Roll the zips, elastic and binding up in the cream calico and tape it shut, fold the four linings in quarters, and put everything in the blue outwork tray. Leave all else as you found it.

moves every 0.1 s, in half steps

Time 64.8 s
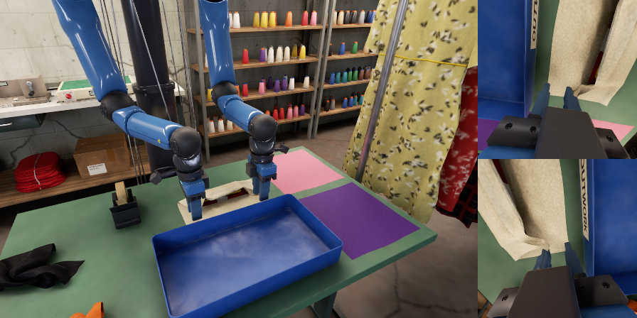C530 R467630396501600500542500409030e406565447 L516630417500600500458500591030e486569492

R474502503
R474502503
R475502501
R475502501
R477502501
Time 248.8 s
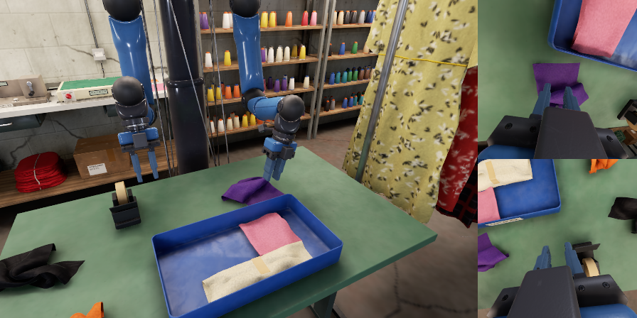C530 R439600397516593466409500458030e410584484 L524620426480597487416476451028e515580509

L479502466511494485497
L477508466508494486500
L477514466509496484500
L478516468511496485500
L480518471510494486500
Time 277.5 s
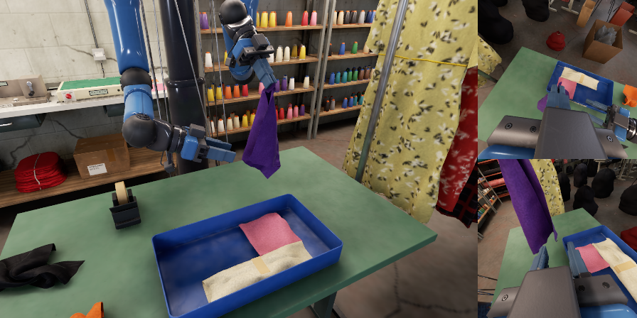C530 R495583404589538524526500403040e417551465 L521544421543570442420499440002e503554517

hold
hold
hold
hold
hold
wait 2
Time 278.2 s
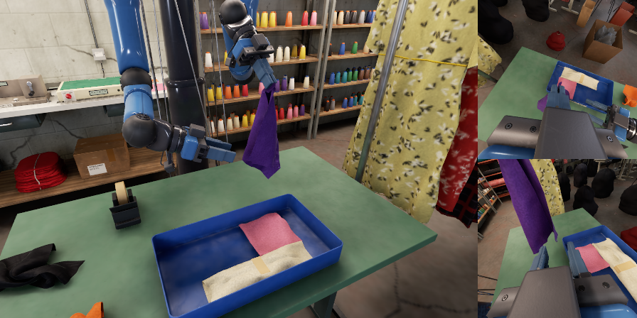C530 R495583404589538524526500403040e417551465 L521544421543570442420499440002e503554517

R514508502500494500497
R527516506500486500500
R531518507500484500500
R531516507500486500500
R528514511500486500496
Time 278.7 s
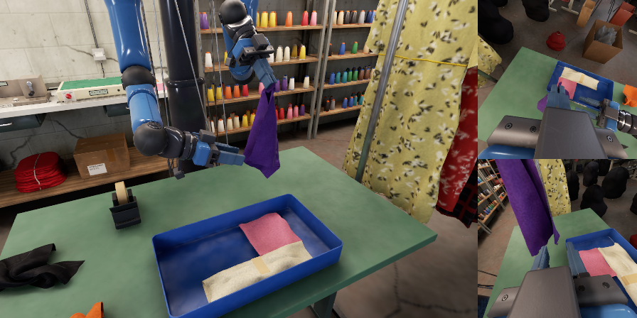C530 R502587405587538533536500407037e421549458 L521544421543570442420499440002e503554517

R526514512500486500500
R525514514
R525512514500496500500
R526510512
R526510510
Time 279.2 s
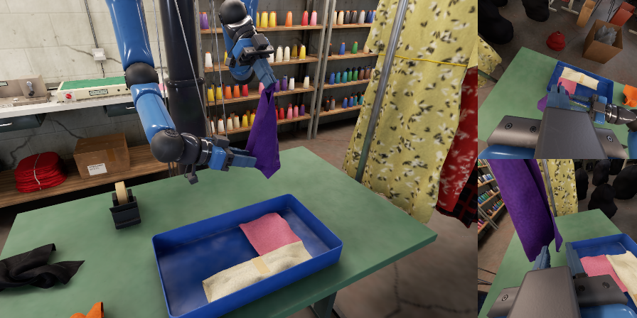C530 R509591408584537540543500409033e426546454 L521544422543570442420499440002e503554517

R524512511
R522508511
R512504508
hold
R500500500
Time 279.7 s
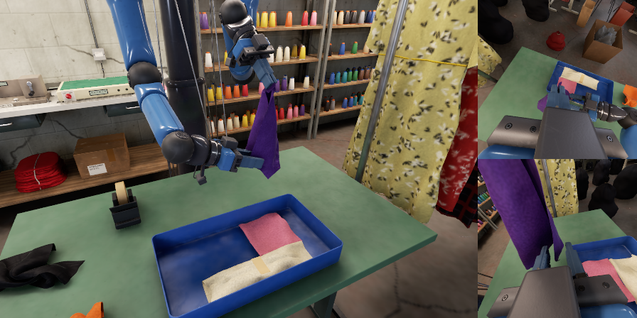C530 R513593411584537539542500409033e428545454 L521544422543570442420499440002e503554517

hold
R500500500500500500495
hold
hold
hold
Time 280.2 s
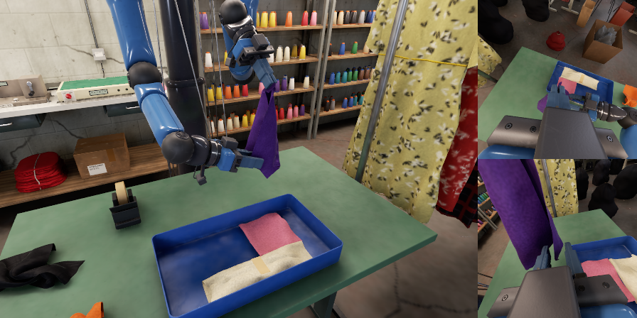C530 R513593410584537539542500409028e428545454 L521544421543570442420499440002e503554517

R500498500500500500495
R500498500500500500495
R500498500500500500495
R500500500500500500495
R499500502500500500495
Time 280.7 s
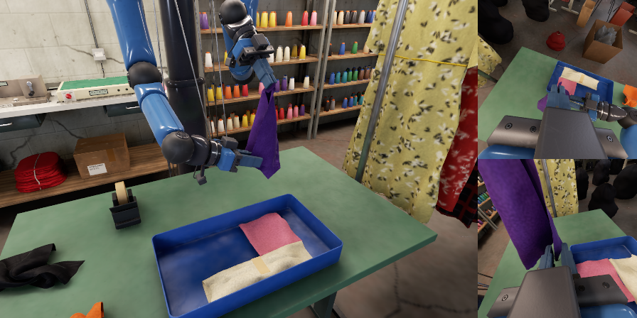C530 R513593410584537539542500409015e428545454 L521544421543570442420499440002e503554517

R500500500500500500495
R500500500500500500495
R500498500500500500496
R499498502500500500497
R499500502500500500497
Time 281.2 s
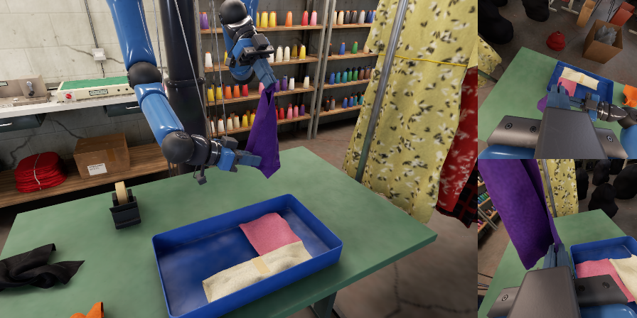C530 R513593411584537540542501409006e428545454 L521544421543570442420499440002e503554517

hold
hold
hold
R500500500500500500504
hold
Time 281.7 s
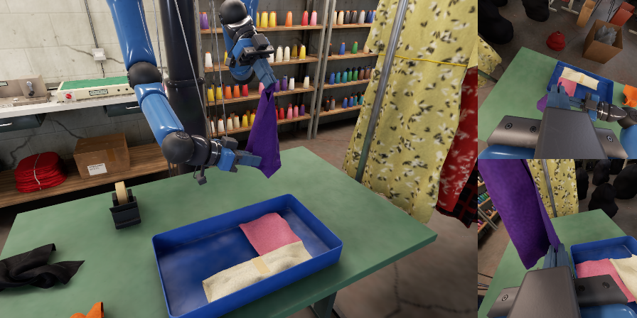C530 R513593411584537540542501409006e428545454 L521544421543570442420499440002e503554517

R500498500
hold
hold
hold
R500500500
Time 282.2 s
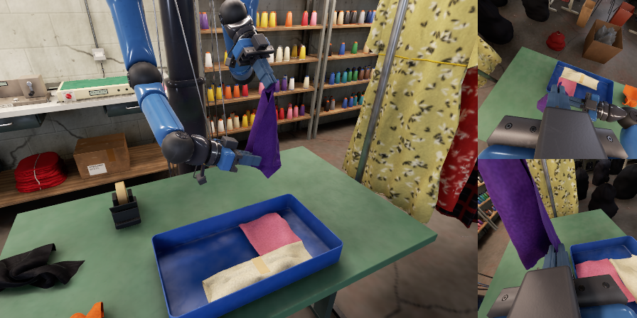C530 R513593411584537540542501409006e428545454 L521544421543570442420499440002e503554517

hold
hold
hold
hold
hold
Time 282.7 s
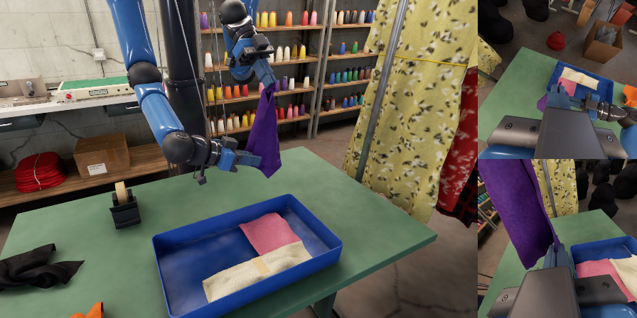C530 R513593410584537540542501409006e428545454 L521544421543570442420499440002e503554517

hold
hold
hold
hold
hold
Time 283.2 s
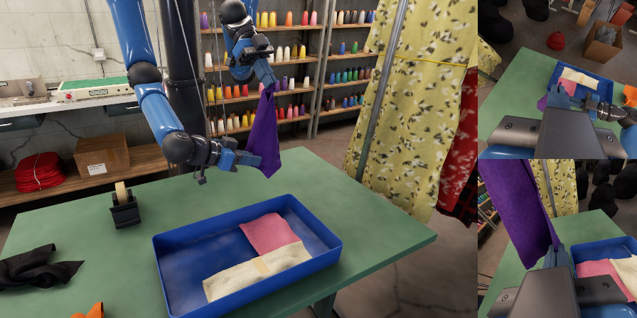C530 R513593410584537539542501409006e428545454 L521544421543570442420499440002e503554517

hold
hold
hold
hold
hold
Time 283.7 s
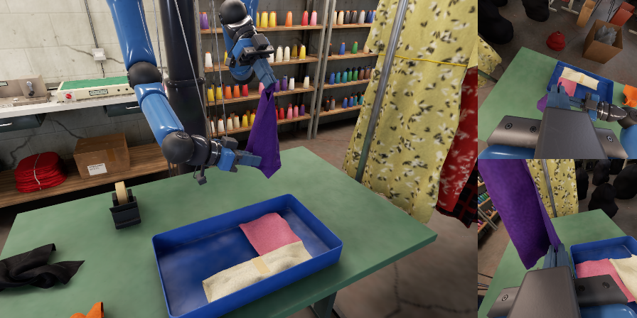C530 R513593410584537540542501409006e428545454 L521544421543570442420499440002e503554517

hold
hold
hold
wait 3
R498498499
R487496496496500505500 L502504501500506500500
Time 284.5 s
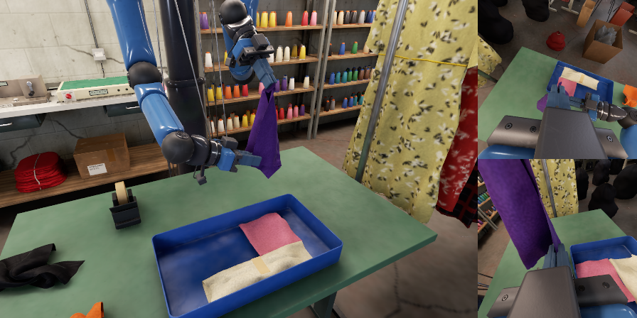C530 R513593410584537540542501409006e428545454 L521544421543570442420499440002e503554517

R475494492495500509500 L504508501500510500500
R471490491495500509500 L505510504500512500500
R469488491495500511500 L505512504500514500500
R471488491495500511500 L505514504500514500500
R471488491497500510500 L505514504500514500500
